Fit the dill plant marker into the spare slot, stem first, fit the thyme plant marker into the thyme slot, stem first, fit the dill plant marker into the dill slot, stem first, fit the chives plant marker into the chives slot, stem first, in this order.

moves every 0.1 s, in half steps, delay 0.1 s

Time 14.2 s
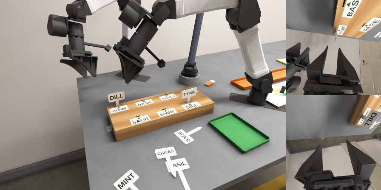C532 R442578409500588452572467439075 L482572384439576478534500406032

L499504498
hold
hold
L496512495502496499500
L489524489504496500500
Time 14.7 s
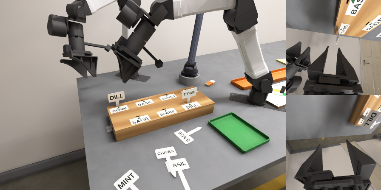C532 R442578409500588452572467439075 L480572385438575478534501406029

L489542483506494500500
L491554478506494500496
L485556480506494500500
L478550483506496500495
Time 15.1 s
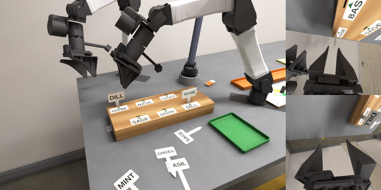C532 R442578409500588452572467439075 L480578382440577478536501407025

L473538487
L473528492503498503500
L479516496
hold
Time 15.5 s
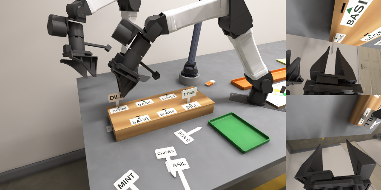C532 R442578409500588452572467439075 L478584380442578478537502407022

hold
L492498501502500504495
hold
L494500500502500504496
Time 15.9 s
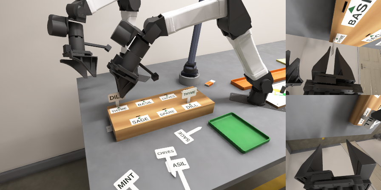C532 R442578409500588452572467439075 L477585380441578478538502407017

L494500500
L494500500503500503487
hold
hold
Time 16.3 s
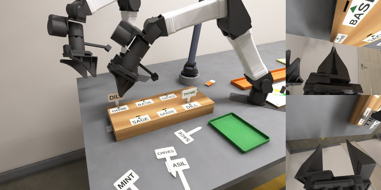C532 R442578409500588452572467439075 L477585380441578479537503407001

hold
L509492501501498497500
L519484503500498494500
L522468506501498493500
L521454504
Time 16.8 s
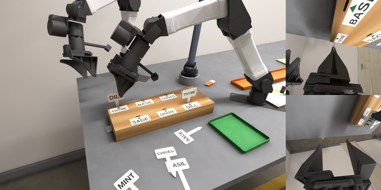C532 R442578409500588452572467439075 L477584380441578479537503407000

L512438502501500497500
L507430501500500500500
L524430494499502503500
L552436489
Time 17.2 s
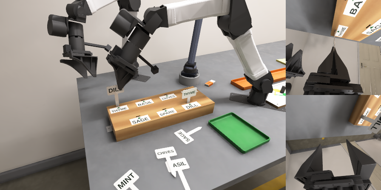C532 R442578409500588452572467439075 L477575380439577479537504407000

L591442484500502500500
L616450482
L637472480500504500500
L641492480
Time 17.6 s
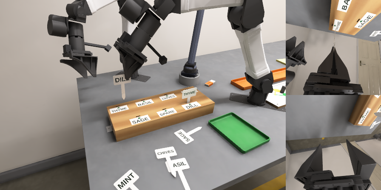C532 R442578409500588452572467439075 L487566378439576479538504407000

L639508479499504503500
L626518480499502503500
L593520485
L559522491500502504500
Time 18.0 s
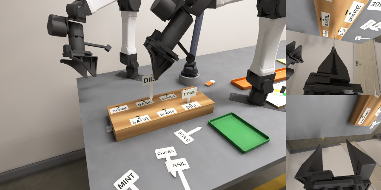C532 R442578409500588452572467439075 L510567374441578478538504408000

L526518496500502504500
L508512499
L497506499
hold
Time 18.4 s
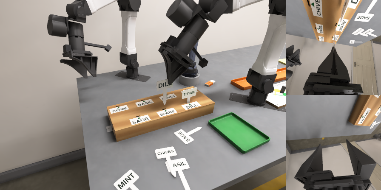C532 R443578409500588452572467439075 L519571373442578478539503408000

L493496499
L493494499499502503500
hold
hold
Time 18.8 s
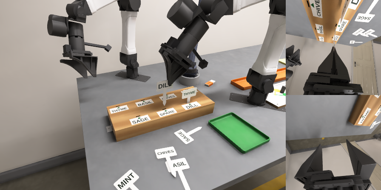C532 R442578409500588452572467439075 L519571373441578478539504408000

hold
hold
L496504500499502503500
L496508500
L496514500
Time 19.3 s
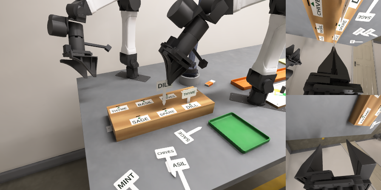C532 R442578409500588452572467439075 L519571373441578478539504408000

L496516500
L496518500
L496518500
L497516499
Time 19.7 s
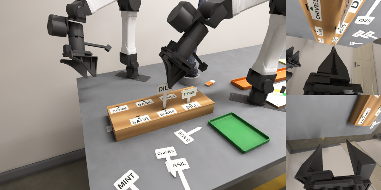C532 R442578409500588452572467439075 L520575373441578478539504408000

L497512499499502503500
L496506500
hold
hold
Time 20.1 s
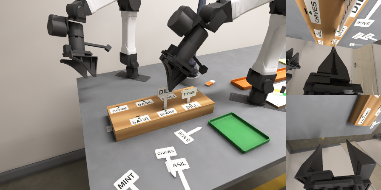C532 R442578409500588452572467439075 L520577373441578478539504408000

hold
L490504498500502504500
L486512497
L486524497
L488534496
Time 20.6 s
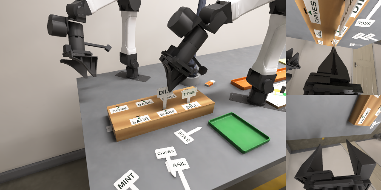C532 R442578409500588452572467439075 L519578373441578478539504408000

L493540499499502503500
L496538500499502503500
L496530502499502503500
L498524501500502500500
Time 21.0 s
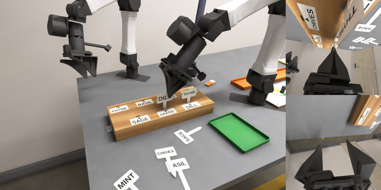C532 R442578409500588452572467439075 L519584373441578479539504408000

L498516501
hold
hold
L505508502501502497510
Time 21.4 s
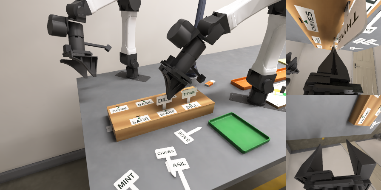C532 R442578409500588452572467439075 L519586373441578479538504408000

L510504504500500496522
L520498507501500493500
L528490510502500490504
L540472514
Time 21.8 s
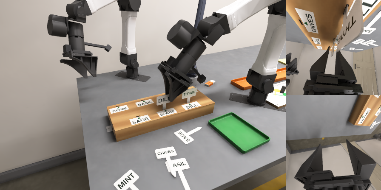C532 R442578409500588452572467439075 L520586374442578479538504408027

L548452517500500496500
L560440520498498501500
L575438525498496505504
L592458529497496508500
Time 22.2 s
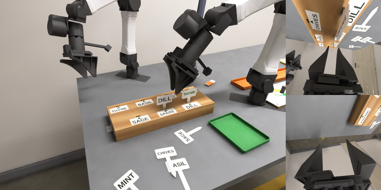C532 R442578409500588452572467439075 L525578376440577479537504407031

L603486535498498505500
L596510532498498501500
L578522526499498498500
L550520516499498498500
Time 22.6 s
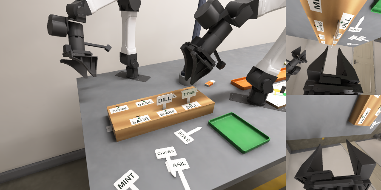C532 R442578409500588452572467439075 L539574381436574478536504407031

L528514506
hold
hold
hold
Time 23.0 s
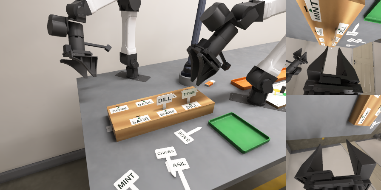C532 R443578409500588452572467439075 L543576382436574478537504407031

hold
L490510496499498503500
L475520493499498507494
L468534490498500505500
L465540489498500505500
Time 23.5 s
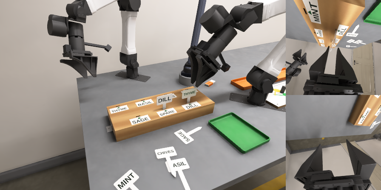C532 R442578409500588452572467439075 L543579382437575478537504407025

L467536488499500503500
L472528490
L478516494
L483506496500502504497
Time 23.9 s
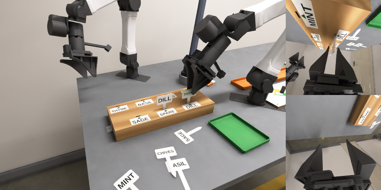C532 R442578409500588452572467439075 L540585381438575477538503408025

L488500498
L491498499499502503493
hold
hold
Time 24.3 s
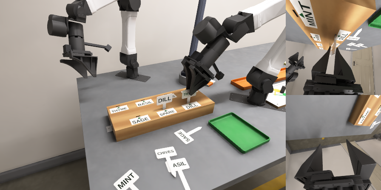C532 R442578409500588452572467439075 L539585380438575477538504407018

L496498500499502503495
hold
L496498500499502503488
hold
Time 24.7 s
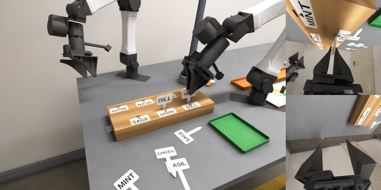C532 R442578409500588452572467439075 L538585380437575478538504407002

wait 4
L509492501500502496500
L518482501501502493500
L519464503
L519450505
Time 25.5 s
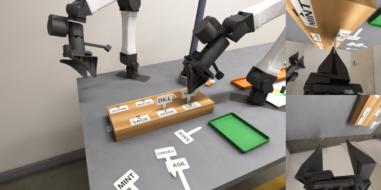C532 R442578409500588452572467439075 L538584380437575477538504407000

L517444504501500493500
L512440504
L497436503
L474430500
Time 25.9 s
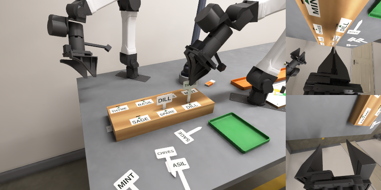C532 R442578409500588452572467439075 L539575380437574478537504407000

L444424495500498496500
L416424492499498498500
L397440491
L386462491500498496500
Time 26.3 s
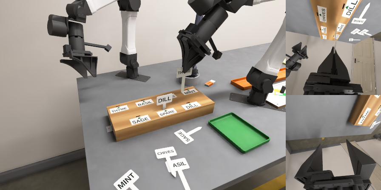C532 R443578409500588452572467439075 L530562380436574478537504407000

L378486493501498493500
L374502494501498491500
L368508495
L363510494500498496500
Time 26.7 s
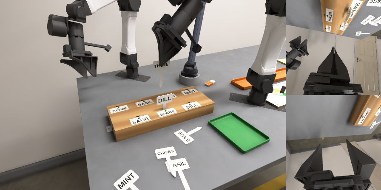C532 R442578409500588452572467439075 L510557379436574478537504407000

L365522493499498498500
L370538494500498500500
L376560493500498500500
L387572493500498500500
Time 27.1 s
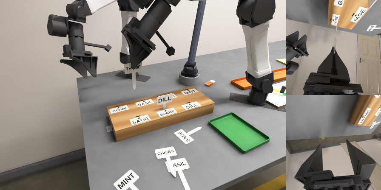C532 R442578409500588452572467439075 L487558378436573478536504407000

L416572496
L450562499501498497500
L477540501
L487520499
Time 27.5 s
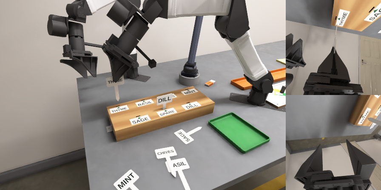C532 R442578409500588452572467439075 L473570378437575478536503407000

L491508499
hold
hold
hold
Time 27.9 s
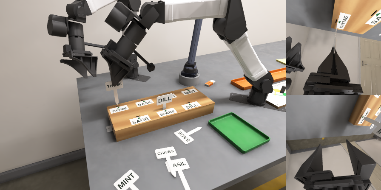C532 R442578409500588452572467439075 L472572378438575478536503407000

hold
L492500501
L491502504
L490506506
L489508505
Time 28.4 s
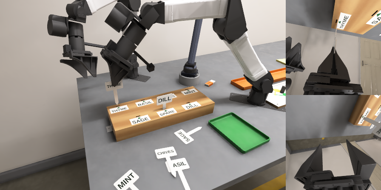C532 R442578409500588452572467439075 L472572378437575478536503407000

L490510502
L494512500
L496516500
L497514499
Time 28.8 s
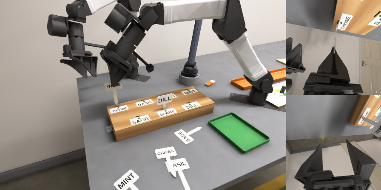C532 R442578409500588452572467439075 L472574379437575479536504407000

hold
L496496500
L494490500500498504500
L494490500
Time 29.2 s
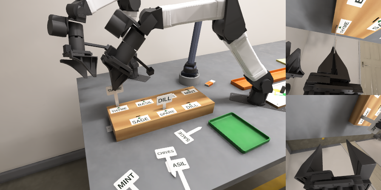C532 R442578409500588452572467439075 L472577379438576478536503407000

hold
hold
L491500499500498504500
L488508496500498506500
